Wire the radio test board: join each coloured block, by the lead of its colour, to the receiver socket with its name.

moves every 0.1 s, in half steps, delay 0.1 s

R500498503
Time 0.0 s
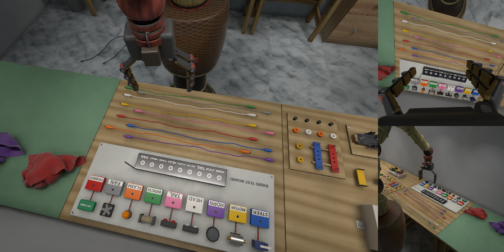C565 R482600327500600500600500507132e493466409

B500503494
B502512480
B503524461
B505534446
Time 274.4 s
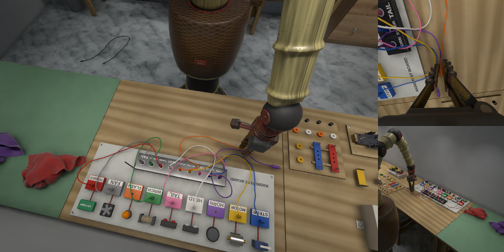C565 R552659300500600500532500595011e539504360

hold
hold
hold
hold
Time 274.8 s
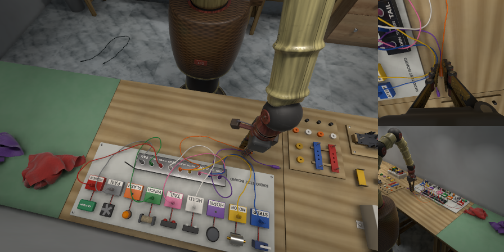C565 R552659300500600500532500595011e539504360

hold
R503512517
R506528526
R505540525
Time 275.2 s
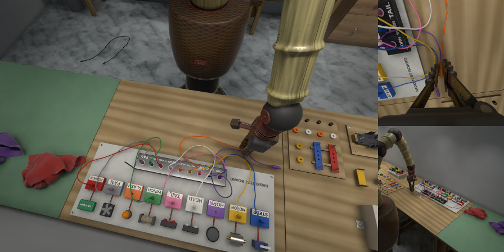C565 R552660301500600500532500595011e539504360

R503534509498500499513
R501522503
hold
hold
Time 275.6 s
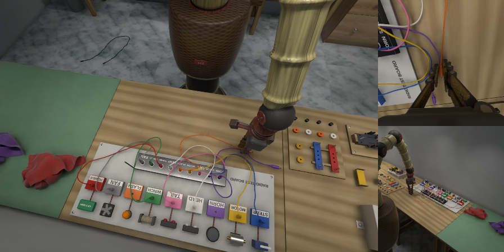C565 R553668304500600500532500595011e541509358

R498496503
hold
hold
hold
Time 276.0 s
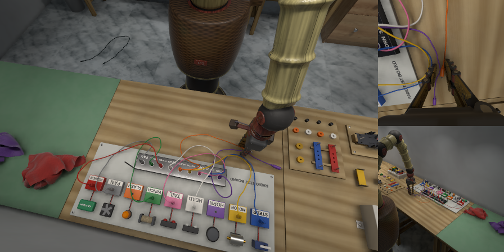C565 R553667304500600500532500595024e540508358

hold
hold
R499488502
R503478499
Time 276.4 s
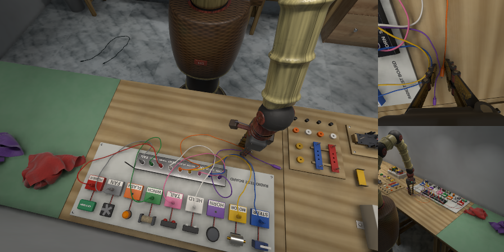C565 R553667304500600500532500595024e540508358

R516466491
R529464486500502500500
R547466474500504500500
R558470465500506500500
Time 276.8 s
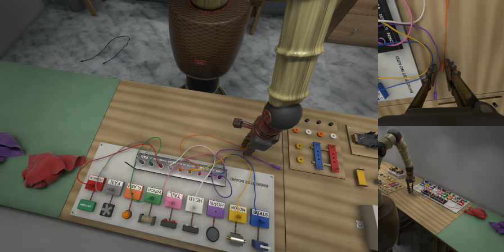C565 R556663302500600500532500595024e542506360

R569478460500508500500
R573482458500508500500
R578484457500508500500
R576484457500506500500
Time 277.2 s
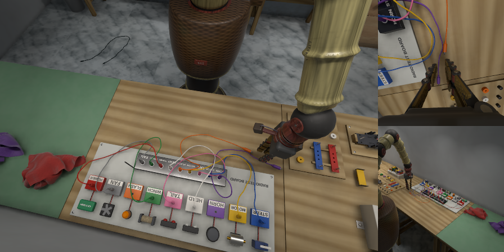C565 R569658294500600500537500593024e549508359

R568486462498506499500
R556488468498506499500
R539490478
R524492487
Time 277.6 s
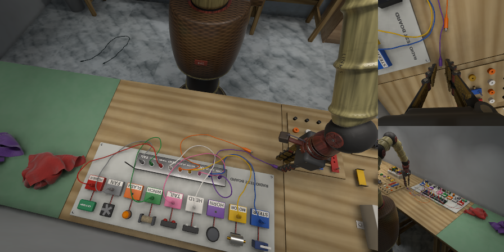C565 R584656286499600500541500591024e556514357

R509494497
hold
R499496502
hold
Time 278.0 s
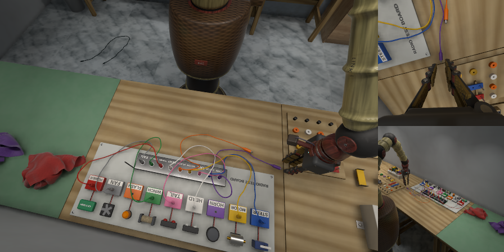C565 R587656284499600500541500591024e557515357

hold
hold
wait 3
R484508509500502500497
R471524517
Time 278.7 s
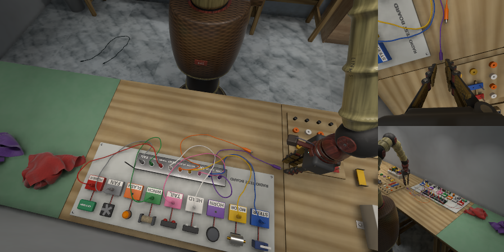C565 R587656284500600500541500591024e557515357

R458542522501500498500
R459548520
R470544516
R487530508
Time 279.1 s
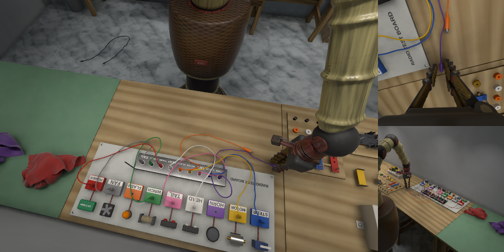C565 R580665287500600501541499591021e554518355

R499512504
R501502503
hold
R501502503500500500479
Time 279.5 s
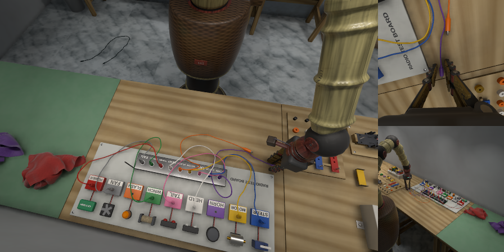C565 R579667288500600500542500591021e554520354

Re507506490
hold
hold
R499500504
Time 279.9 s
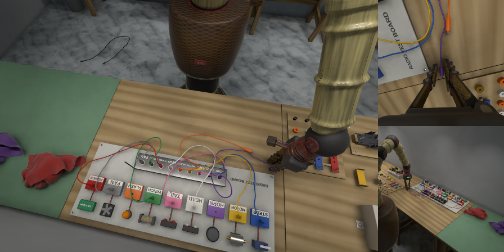C565 R579668287500600500541500591015e554520354

hold
hold
hold
hold
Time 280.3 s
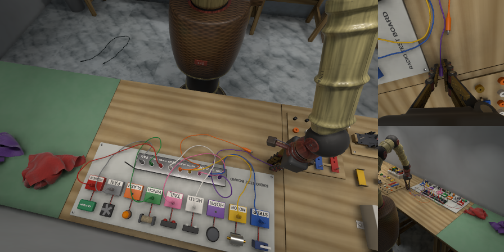C565 R579668287500600500542500591011e554520354

hold
R497486505
R493470503502500501500
R485444494503498507500
R474424489506496516500
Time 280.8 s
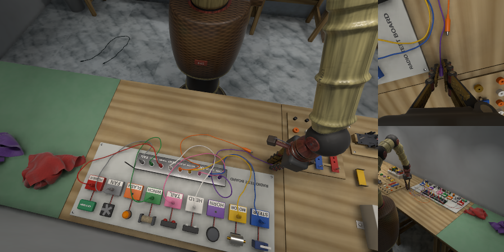C565 R579666288500600500541500591011e554518354

R459412482513492531500
R448410476518490544500
R437416471522488556500
R428422467522486564500
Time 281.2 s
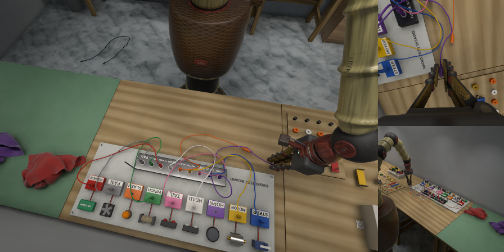C565 R572650284482598507537500593011e555515355

R419434466519480564500
R411448463515474559500
R400472458511466551500
R392492452507458543500
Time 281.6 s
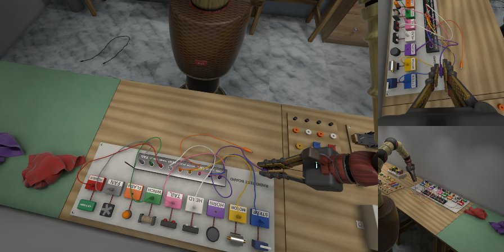C565 R557638277444582515525500597011e560527351

R385510448501450537500
R386518443497444532500
R398524444496446527500
R412526444496450524500
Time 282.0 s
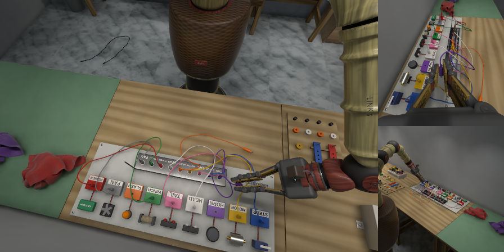C565 R535639266423564495494500600011e558531349

R438532445495456518500
R459538447495462514500
R477536452496468509500
R486534461498474506500
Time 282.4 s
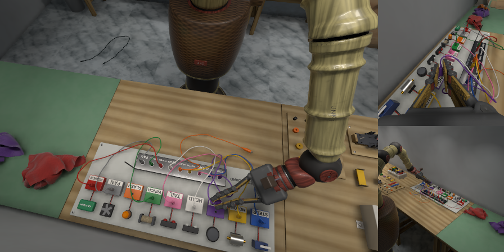C565 R522646255421553470465500594011e553535347

R493522471498482503500
R495512482497488501500
R497504493
hold
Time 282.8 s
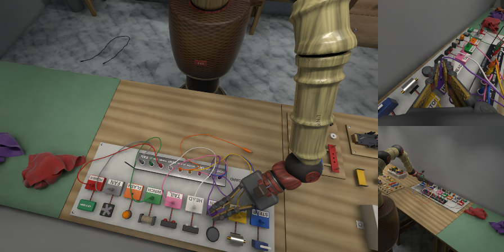C565 R520652248424550459453500588011e551540346

hold
hold
hold
hold
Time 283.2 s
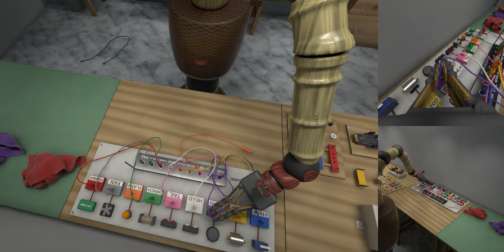C565 R520652248424550458452500588011e551540346

hold
R498506503
R498516503
R498520503
R499514504
R499508504
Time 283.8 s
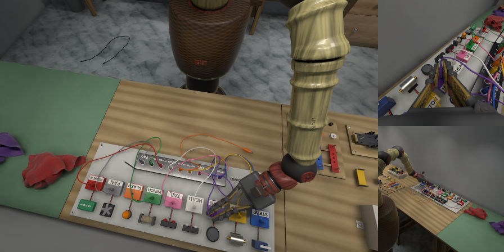C565 R520655248424550459452500588011e551542345

R501508506
R505508506
R509506508502500501500
R515506510
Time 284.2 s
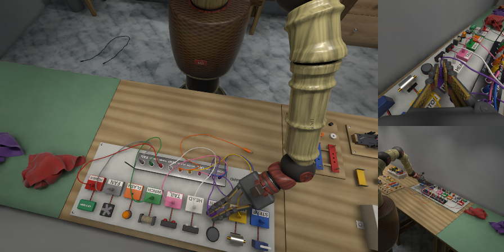C565 R520656248424550458452500588011e551544345

R516506511
R518506512504498498500
R518506512
hold
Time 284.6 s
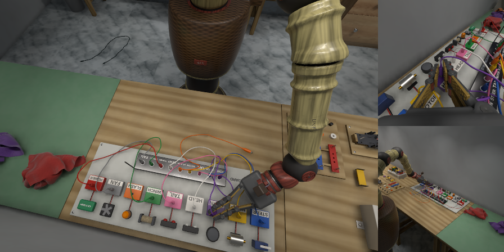C565 R521656249423548459452499588011e553545345

hold
hold
hold
hold
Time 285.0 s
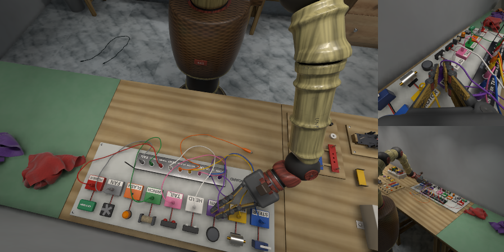C565 R523656250423549459452498588011e554545345

R502512504
R499518504
R499524504
R501528506
R499526504
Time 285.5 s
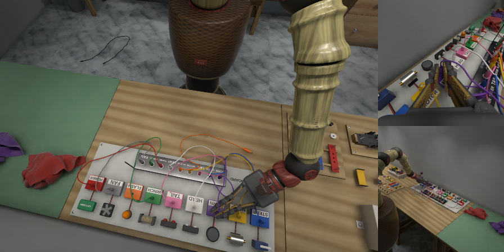C565 R523657250423548459452498588011e554546345

R498520503
R499520504
R501520506
hold
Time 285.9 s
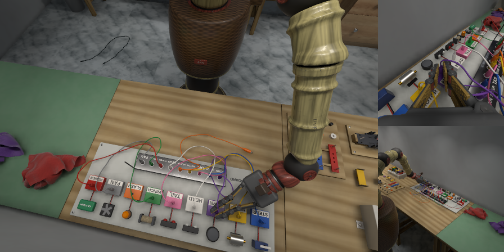C565 R523658249423548459452498588011e554547345

R499520504
hold
hold
R499506504
R498496503
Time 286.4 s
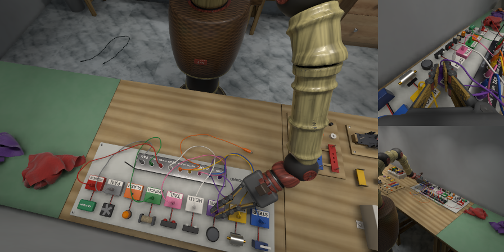C565 R523658249423548459452498588011e554547345

R498494503
R499492504
hold
hold
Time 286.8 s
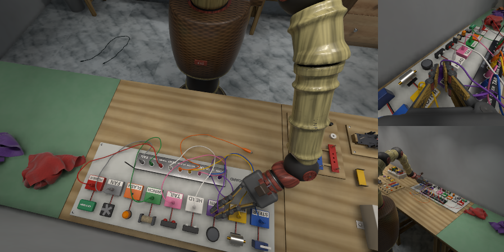C565 R523658249423550459452498587011e553545345

R499494504500500500510
R499496504500500500507
hold
hold
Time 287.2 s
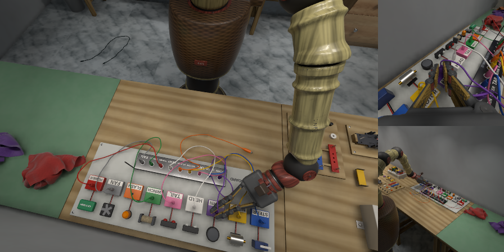C565 R523658249423550459452498587011e553544345

hold
hold
hold
hold
hold
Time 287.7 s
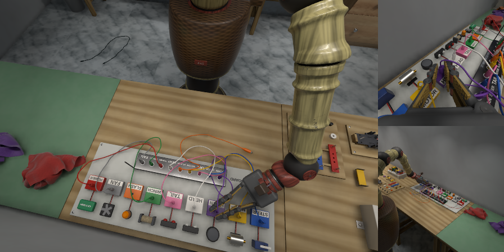C565 R523658250424550459451498587018e553544345

R505488506497500498500
R516480511
R534464521498500496500
R548452529501502496506
R561430535504502491500
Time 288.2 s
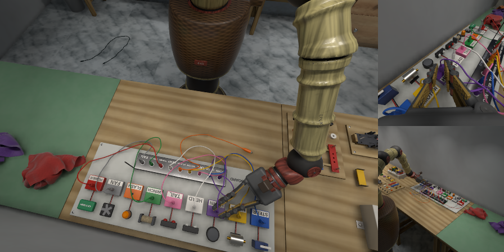C565 R526655252424550458451500587018e555541347

R568422542507504486500
R566420545510512478500
R558432550515524471500
R546448553515540464500
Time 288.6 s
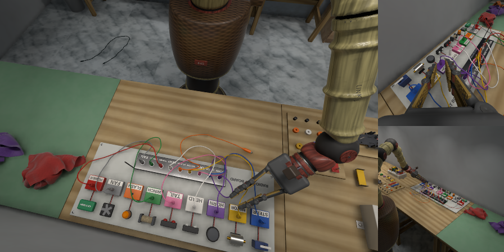C565 R539641259428559462454501589024e560525354

R537468559515552457500
R532488566512562450500
R530502572507566444500
R532520580502564441500
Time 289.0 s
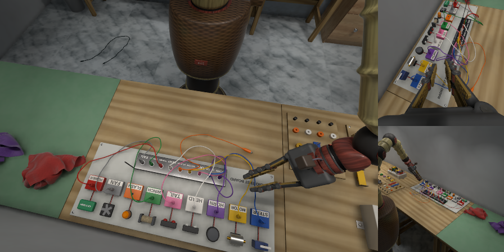C565 R548635270440579490485501599024e557515356

R536536588496558439500
R542556594492550441500
R541564592489544446500
R535564580488536458500
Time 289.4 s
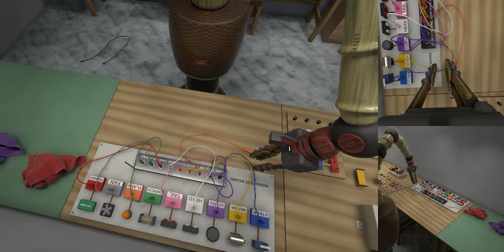C565 R556642287475597505524501597024e548505359

R526558564488528468500
R516544543494518481500
R509528526497510491500
R503512509
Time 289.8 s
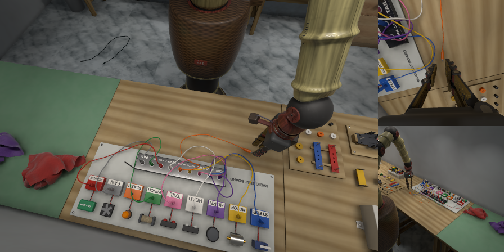C565 R562654300498600500543501590024e545502362

hold
hold
R498496503
hold
hold
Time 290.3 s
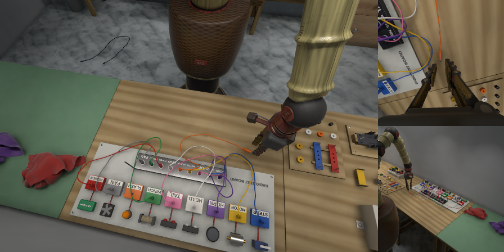C565 R562656301499600500545500589024e545502362

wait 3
R484510509500500500496
R471524514
R456542521501502498500
R458546519
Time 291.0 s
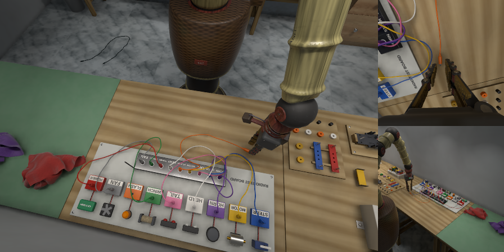C565 R559659302499600500545500589023e544503361

R470544516498502499500
R487532508
R498516503
hold
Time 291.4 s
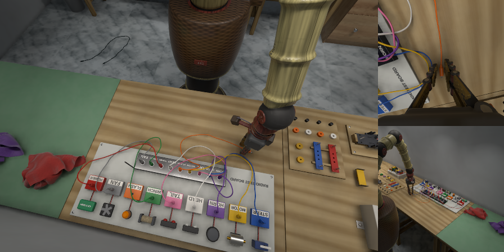C565 R554667304500600500546500589020e541508358

hold
R499502502500500500490
R499502502500500500490
R499502502500500500490
hold
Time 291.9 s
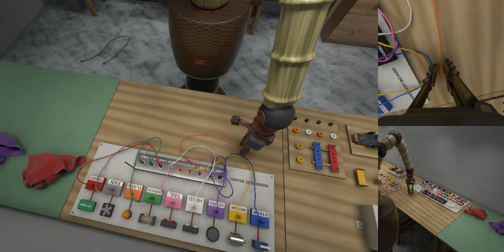C565 R554667304500600500546500589020e541509358

hold
R499500504500500500492
R499500504500500500494
R499500504500500500494
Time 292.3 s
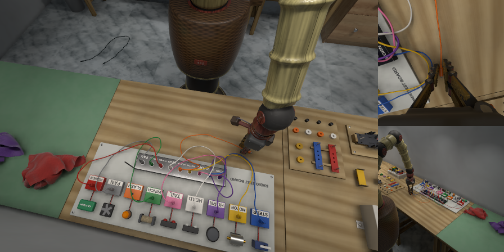C565 R554668304500600500546500589012e541509358

R499500504500500500494
hold
hold
hold
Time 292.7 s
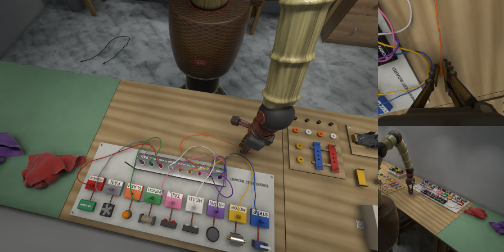C565 R554668304500600500546500589011e541509358

hold
hold
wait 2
R498488503
R493472503502500501500
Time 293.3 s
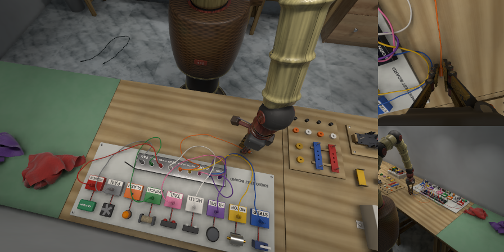C565 R554668304500600500546500589011e541509358

R481450496502500504500
R466434493504498508500
R444428486507494517500
R423428481512492525500
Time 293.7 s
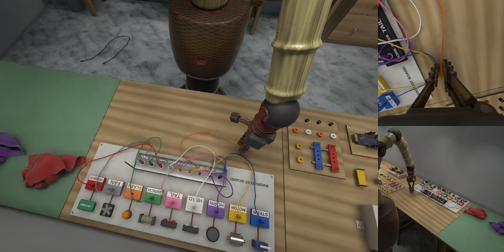C565 R549658303497600502545500589011e539503361

R402438473516490533500
R388444469517490539500
R383450468517488543500
R382450470515488545500
